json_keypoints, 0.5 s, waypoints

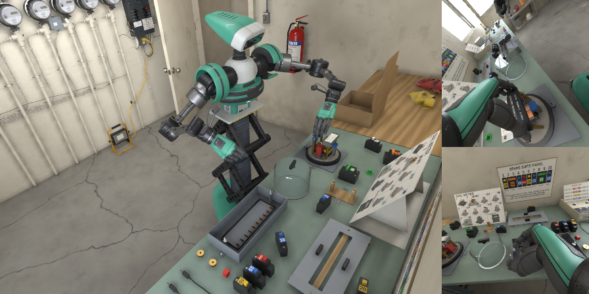R 421 -374 241, 13 69 -72, 98 -18 1, 16, tips 15 25 124, 15 69 125, 6 44 74, -10 40 66, -22 39 59. L 474 102 158, -1 0 -100, -21 98 0, 96, tips 14 12 123, 22 -107 124, 4 -107 125, -12 -101 122, -28 -98 106. Base. Camera 1108 -993 912, -66 49 -57, 64 76 -9
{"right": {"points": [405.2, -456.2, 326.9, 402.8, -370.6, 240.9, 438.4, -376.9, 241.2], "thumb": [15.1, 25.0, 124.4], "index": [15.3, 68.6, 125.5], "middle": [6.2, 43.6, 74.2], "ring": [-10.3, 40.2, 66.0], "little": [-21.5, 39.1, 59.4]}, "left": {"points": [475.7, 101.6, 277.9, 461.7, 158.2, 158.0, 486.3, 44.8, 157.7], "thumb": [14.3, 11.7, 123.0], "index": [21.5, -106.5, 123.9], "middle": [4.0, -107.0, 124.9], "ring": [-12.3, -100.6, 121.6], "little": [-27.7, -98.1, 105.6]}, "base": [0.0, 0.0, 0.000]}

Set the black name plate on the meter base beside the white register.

{"right": {"points": [405.9, -456.2, 327.2, 402.0, -370.5, 241.2, 438.8, -376.7, 241.4], "thumb": [14.2, 24.3, 124.4], "index": [15.2, 67.6, 125.4], "middle": [6.3, 43.9, 73.5], "ring": [-10.4, 40.4, 66.1], "little": [-20.9, 39.2, 58.6]}, "left": {"points": [475.1, 98.2, 268.5, 464.7, 151.9, 148.7, 482.1, 44.5, 148.4], "thumb": [15.1, -5.4, 127.0], "index": [20.5, -97.0, 126.7], "middle": [4.1, -100.0, 126.0], "ring": [-12.6, -100.3, 121.8], "little": [-28.0, -100.0, 104.4]}, "base": [0.0, 0.2, 0.001]}
